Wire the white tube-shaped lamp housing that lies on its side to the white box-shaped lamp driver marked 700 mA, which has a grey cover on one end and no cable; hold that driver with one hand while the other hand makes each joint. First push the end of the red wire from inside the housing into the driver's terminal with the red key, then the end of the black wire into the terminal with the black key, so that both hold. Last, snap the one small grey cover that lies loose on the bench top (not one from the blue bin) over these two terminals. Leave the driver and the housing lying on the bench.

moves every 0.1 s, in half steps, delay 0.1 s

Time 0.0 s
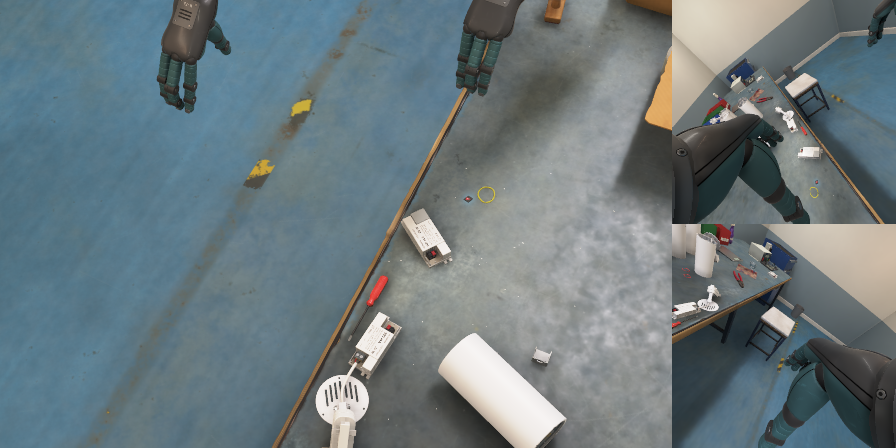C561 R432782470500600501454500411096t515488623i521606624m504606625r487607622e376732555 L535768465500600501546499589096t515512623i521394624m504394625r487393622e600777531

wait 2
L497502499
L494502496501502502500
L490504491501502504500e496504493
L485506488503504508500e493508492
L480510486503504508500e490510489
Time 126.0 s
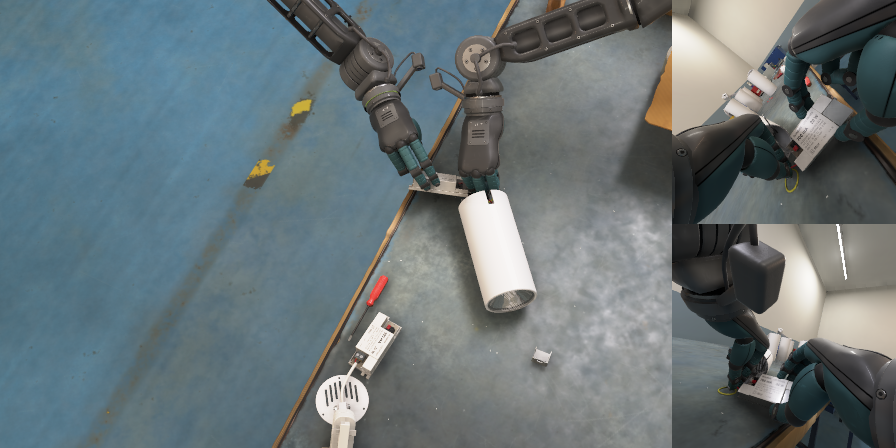C561 R517832454545568442498436424034t516522624i524571625m507571625r490543556e437774555 L539837448521594473526522594000t514458625i517448626m506456574r490460566e616755495

Lt502487495i502513495
Lm500500497r500500497
Lm500500497r500500497
Lm500500497r500500497
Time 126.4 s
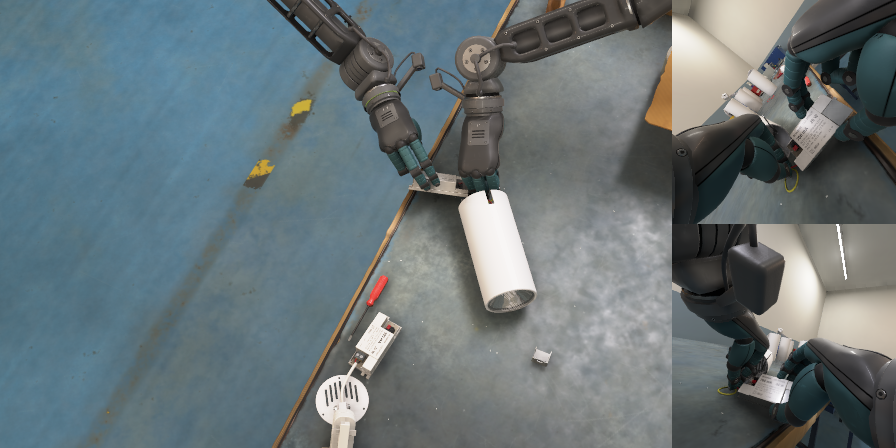C561 R517832454545568442498436424034t516522624i524571625m507571625r490543556e437774555 L539837448521594473526522594000t514457625i517449626m506456571r490460563e616755495

Lm500500497
Lm500500497r500500497
Lm500500497
L503498501500500506500m500500497r500499497
L503494503501500515500m500500497
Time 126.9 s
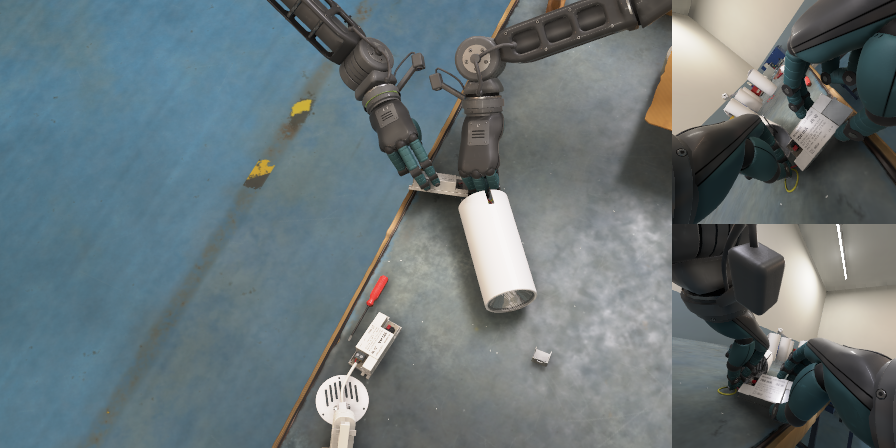C561 R517832454545568442498436424034t516522624i524571625m507571625r490543556e437774555 L539837448521594473525522594000t513457625i517448626m506456566r490459559e616755495

L503490503501502523500t503489496i502511496r500499498
L504490501501502527500t502492497i501508497m500499498r500499499
L506492500499500530500m500499500
L507496502499500530500r500499501
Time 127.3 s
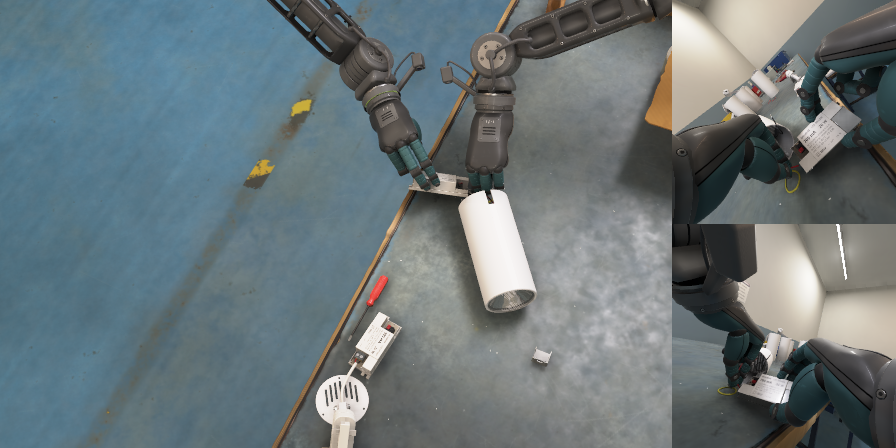C561 R517832454545568442498436424034t516522624i524571625m507571625r490543556e437774555 L540836449506596473522525594000t514458625i517449626m506456563r490458557e621752497

L507496502501502529500m500500502
L507498502502502531500
L508496499502502531500
L507498502501500529500t502491497i501509497
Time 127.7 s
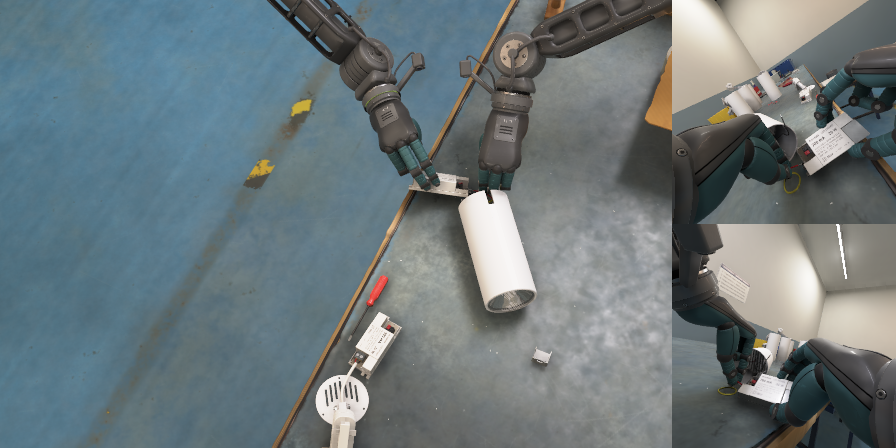C561 R517832454545568442498436424034t516522624i524571625m507571625r490543556e437774555 L540835449483595475516528595000t513458625i517449625m506455565r490457558e628748500

L504498501501500523500m500500499
L504500501499500517500t502490497
L502500499r500500499
hold
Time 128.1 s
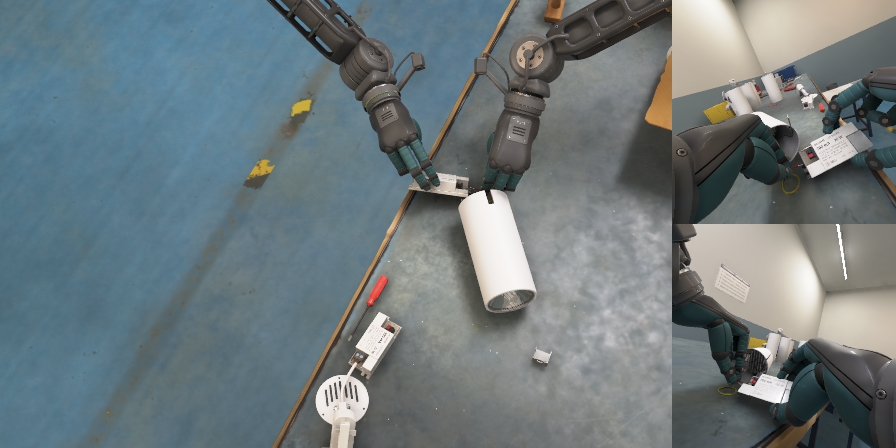C561 R517832454545568442498436424034t516522624i524571625m507571625r490543556e437774555 L541835450472593475513529595000t513458625i517449625m506455564r490457557e631746502

Li502509497m500500499
Li502510497
Lt503489496
L498500501501498502500t502488496r500500499
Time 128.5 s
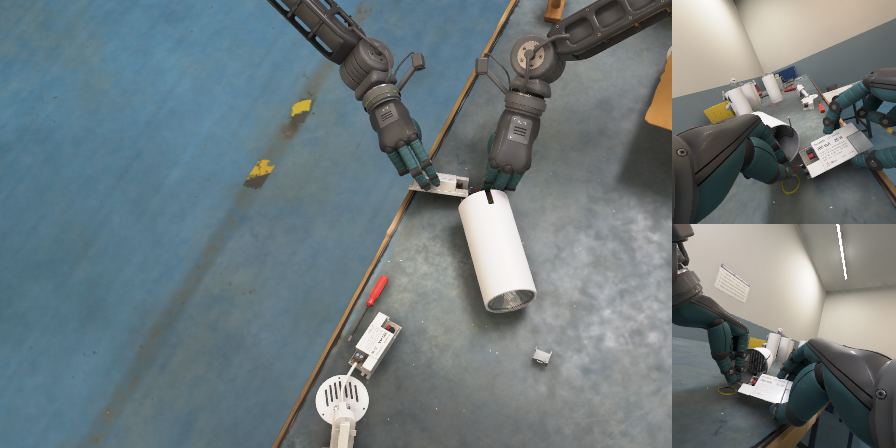C561 R517832454545568442498436424034t516522624i524571625m507571625r490543556e437774555 L541835449472593475513529595000t514458625i517449626m506455563r490457557e631747502

L496498501501492502500i501510496e494502494
L494498502502486499500
L492498503501480497500i501511496
L491498505502476499500
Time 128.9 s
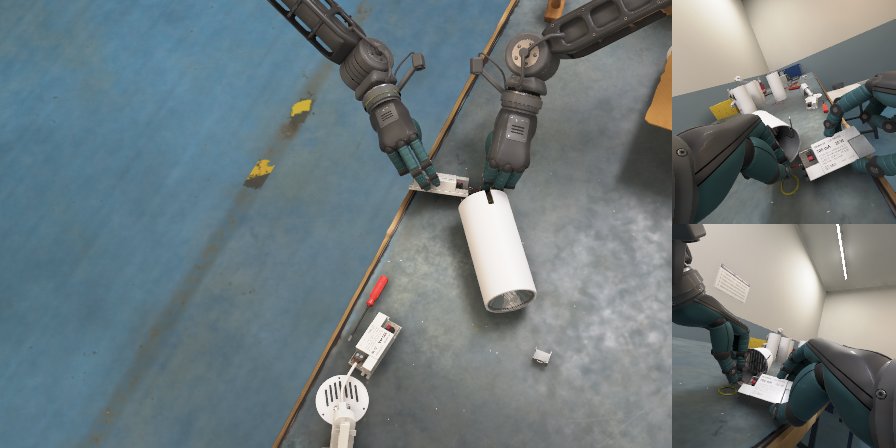C561 R517832454545568442498436424034t516522624i524571625m507571625r490543556e437774555 L540834449474593473505529596000t513458625i517449626m506455563r490457556e629748501

L489496506502476499500
L491496505502478499500
L495498504501484497500t503487496
L497500503501490497500i502511496
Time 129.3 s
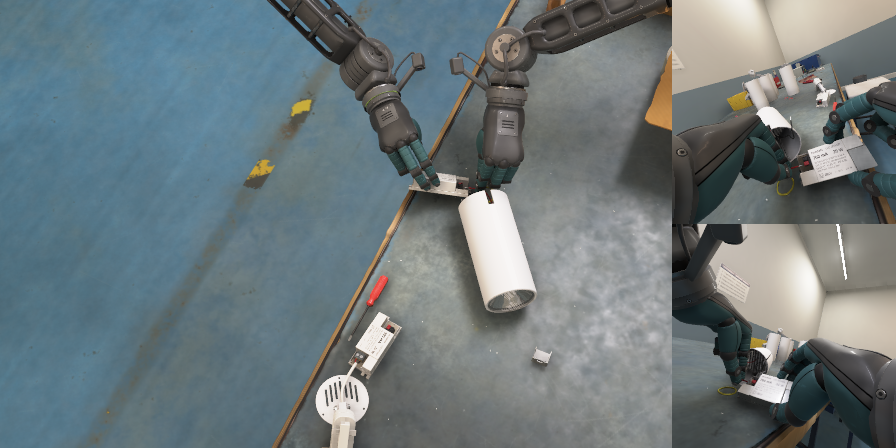C561 R517832454545568442498436424034t516522624i524571625m507571625r490543556e437774555 L538833450478593471491528596000t513458625i517449625m506455563r490457556e626752501

hold
L499500498500498500500i502512495
Lt503486495
L500500500
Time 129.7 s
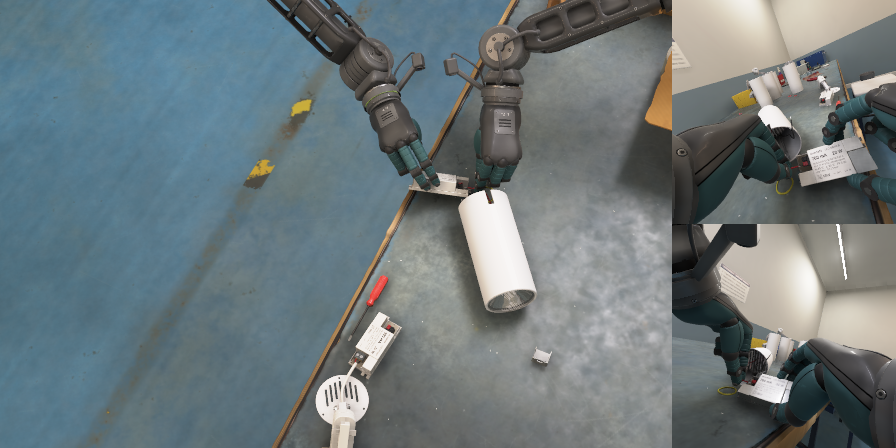C561 R517832454545568442498436424034t516522624i524571625m507571625r490543556e437774555 L538833450480593471488528595000t513458625i517449626m506455563r490457556e625753501

hold
hold
Rt501529491 L499500498
L497498497
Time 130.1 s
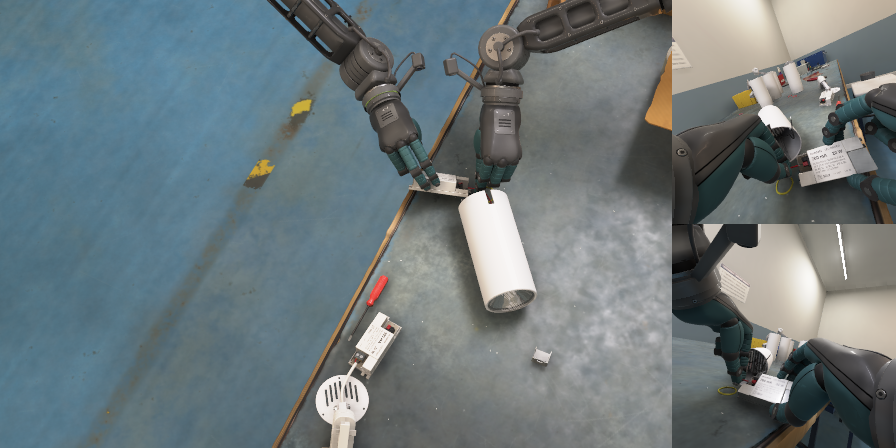C561 R517832454545568442498436424034t516522624i524571625m507571625r490543556e437774555 L538833450480593471489528595000t513457625i517448626m506455563r490457556e625754501

hold
hold
hold
L498502501
hold
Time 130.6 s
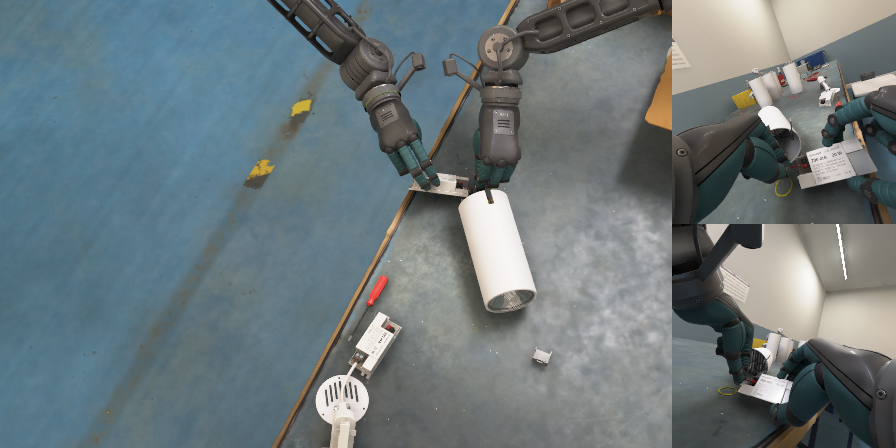C561 R517832454545568442498436424034t515522624i524571625m507571625r490543556e437774555 L538833450480593471489528595000t513457625i517448626m506455563r490457556e624754501

L496502501
L496502501
L494502502t503491497i502510497
L494500502t502494498i501507498m500500501r500500501
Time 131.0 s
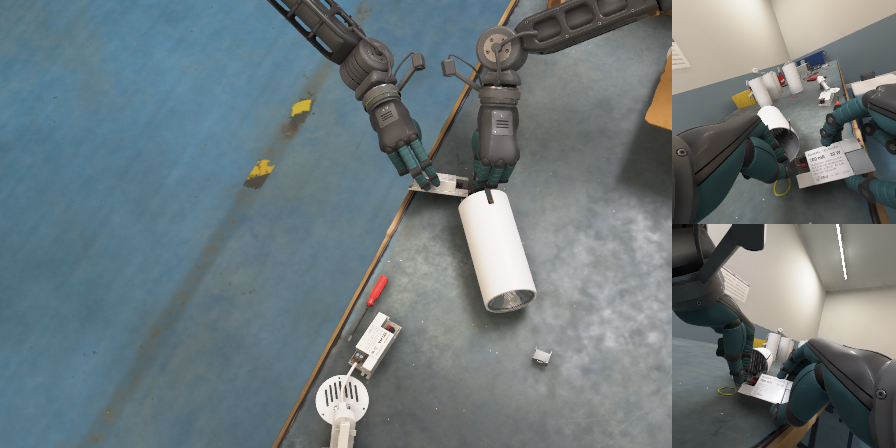C561 R517832454545568442498436424034t515522624i524571625m507571625r490543556e437774555 L537834450480593470489528595000t513457624i517449625m506455563r490457556e624754501

Lm500500502r500500502
Lt502493498i501508498
Rt503529491 Lt502491497i501508497
Lt503490497i502509497m500500499
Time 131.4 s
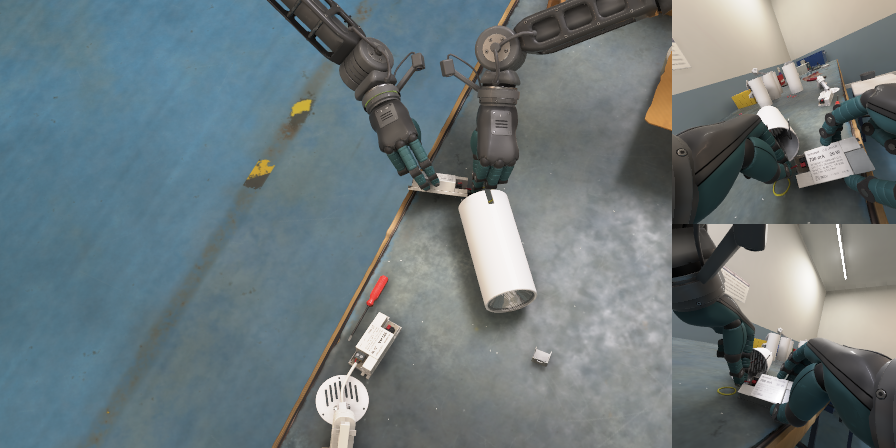C561 R517832454545568442498436424034t515522624i524571625m507571625r490543556e437774555 L537834450480593470489528595000t513457624i517449625m506455565r490457558e624754501

Lt503489496i502511496r500500499
Lt503488496i502512495m500500498
Li502513495
Lr500500499
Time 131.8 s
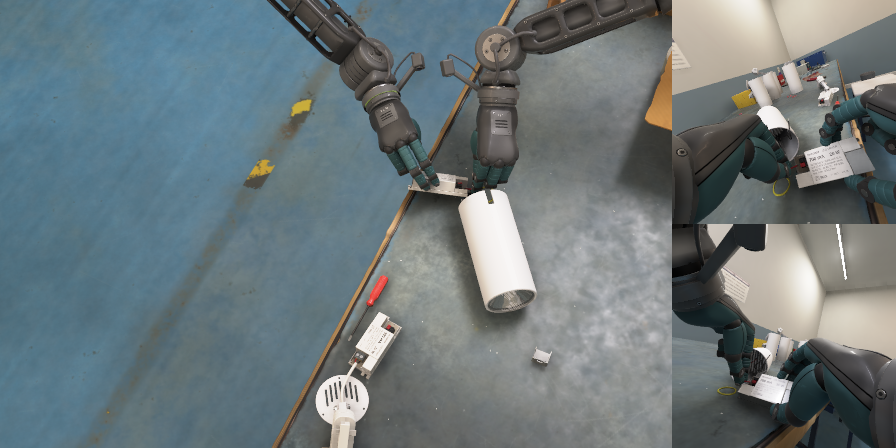C561 R517832454545568442498436424034t515522624i524571625m507571625r490543556e437774555 L537834450480593470489528595000t512456624i517449626m506455563r490457557e624754501

L500500500
L503500501
L501500504
L501500504t503490497i501511496
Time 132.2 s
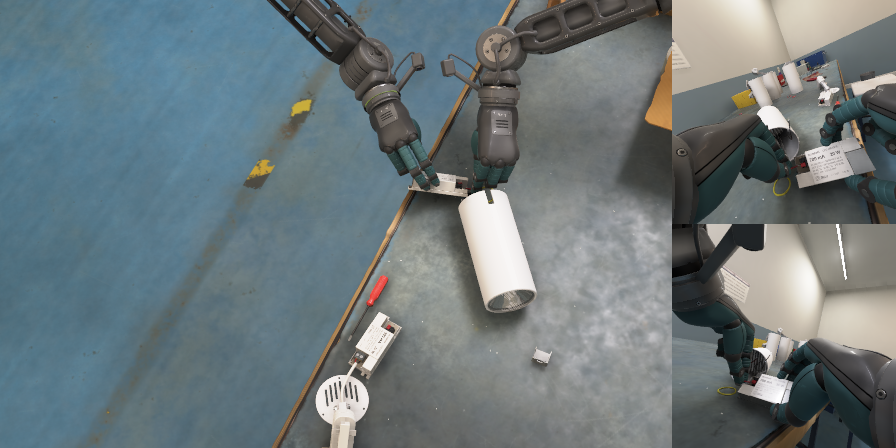C561 R517832454545568442498436424034t515522624i524571625m507571625r490543556e437774555 L537834450480593470489528595000t512456624i518449626m506455563r490457556e624754501

Lt503494498i500507497
Lt504495499i500506498m500500501r500500501
Li500506498m500500502r500501502
Lt504492498i501507498m500500503
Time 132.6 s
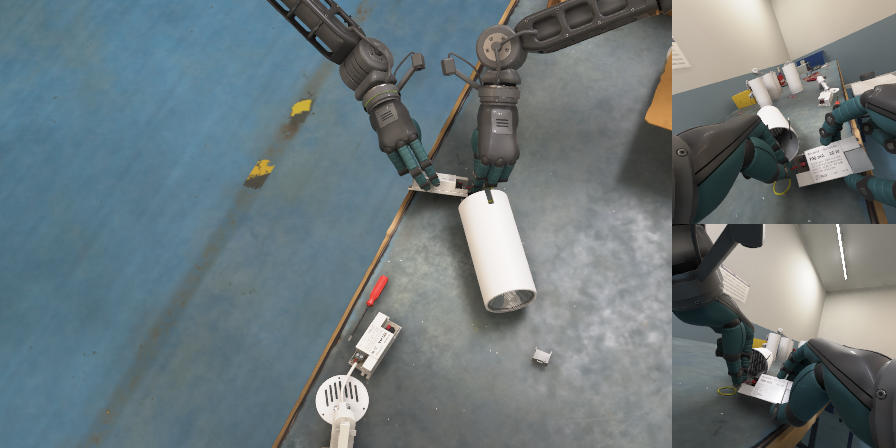C561 R517832454545568442498436424034t515522624i524571625m507571625r490543556e437774555 L537834450480593470489528595000t512458625i517450625m506456563r490457556e624754501

Lr500501502
L498500501
L494500502
L492500503m500500501
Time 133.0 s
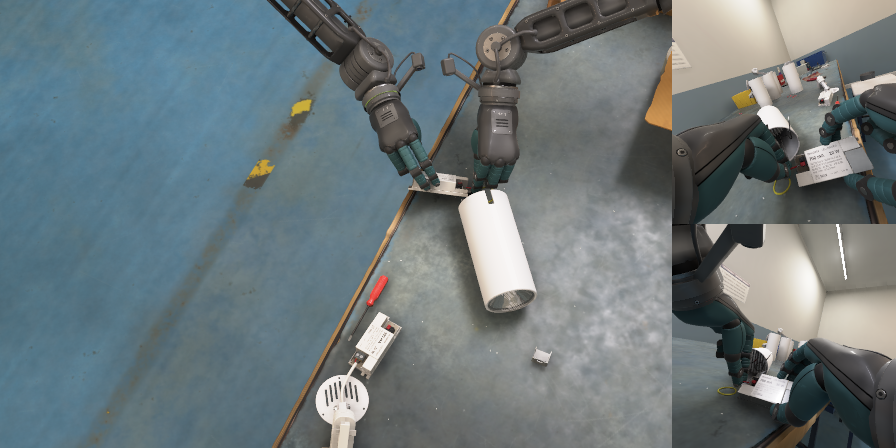C561 R517832454545568442498436424034t515522624i524571625m507571625r490543556e437774555 L537834451480593470488528595000t512457625i517450625m506455566r490459559e624754501

Rt504530491 L492500503t503492498
L491498503t503491498i501508497
L490498501t503490497i501510496m500500498r500499499
Lt504489497i502511496m500500497r500499498
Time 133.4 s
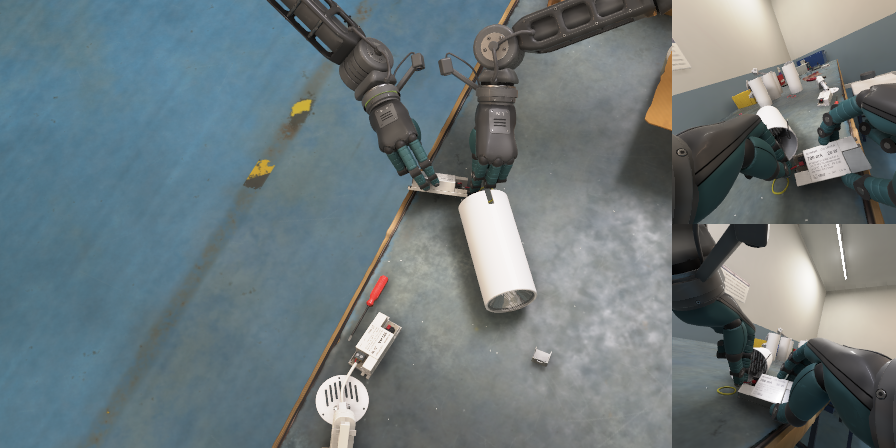C561 R517832454545568442498436424034t515522624i524571625m507571625r490543556e437774555 L536834451480593470488528595000t512455625i517450625m506456567r490459559e623755501

Lt504489496i502512495
Lt504488496i502513495m500500498
Lt505487496i502513495r499499499
hold
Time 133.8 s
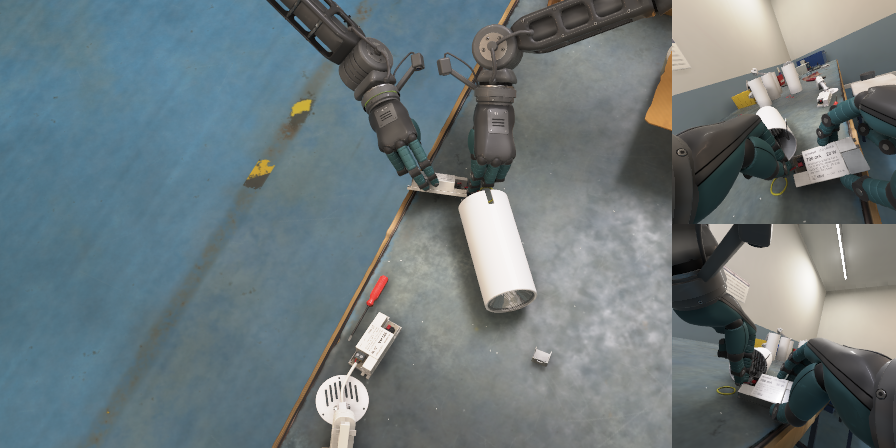C561 R517832454545568442498436424034t515522624i524571625m507571625r490543556e437774555 L536834451480593470488528595000t510454624i518451625m506455564r490457557e623755501

L498500501t506487496i502513495m500500499
L501500502t505488496
L503500501
L504500501
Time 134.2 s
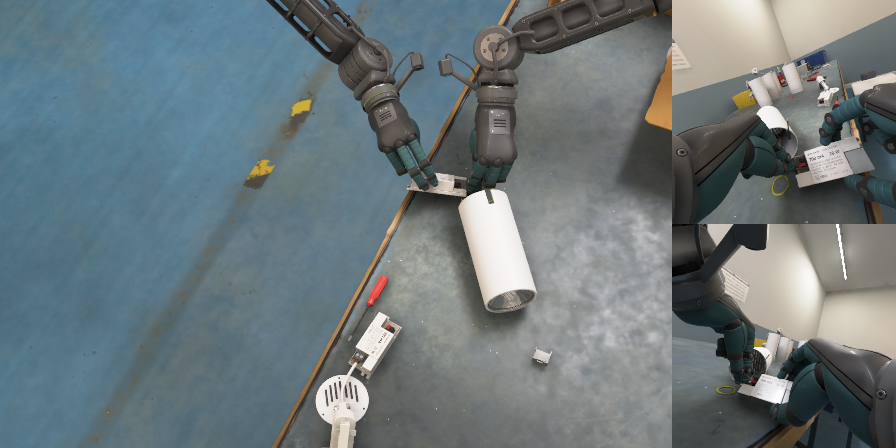C561 R517832454545568442498436424034t515522624i524571625m507571625r490543556e436774555 L537834450480593470488528595000t512452624i523454624m506455564r489457556e623755501

L506500500t503505500i494495501m500501503r501502503
L506500500m500502506r501502505
L506500498m500502507r501502507
Lt507498500i499501500m500501504r500501504
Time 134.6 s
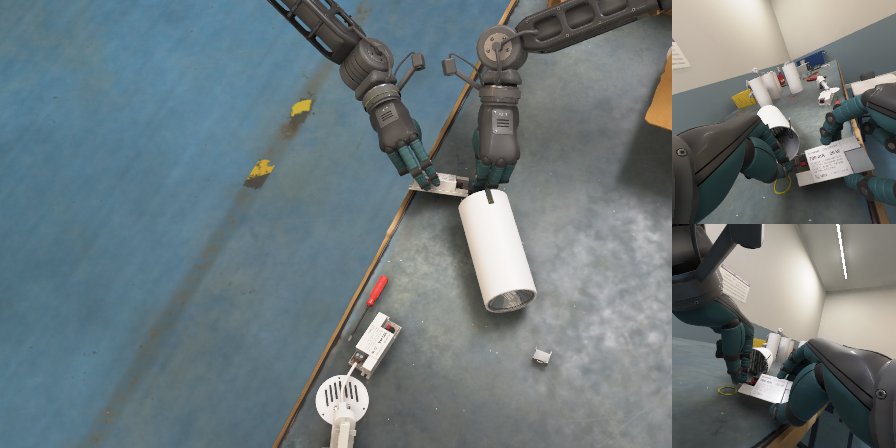C561 R517832454545568442498436424034t516522624i524571625m507571625r490543556e437774555 L537834450480593471489528595000t508455623i518453624m506457569r490459561e624754501

Lt508491500i501506498m500500501r500500501
Lt508487498i502510496m500499498r500500498
Lt508487497i502511495m500500497r500500497
Lt508487496m500500497r500500497
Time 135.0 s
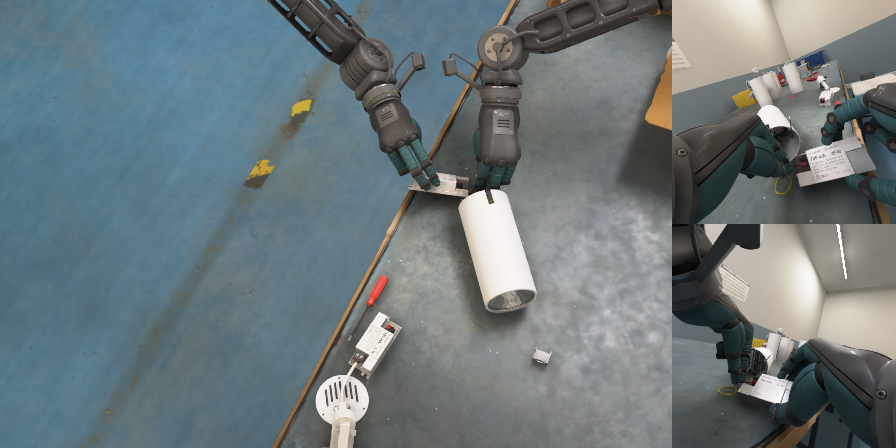C561 R517832454545568442498436424034t516522624i524571625m507571625r490543556e437774555 L538834450480593471489528595000t509453624i519455624m506455569r490459561e624754501

Lm500500497r500500497
Li502509496m500500497r500499497
Lm500500497
Lm500500497r500499498
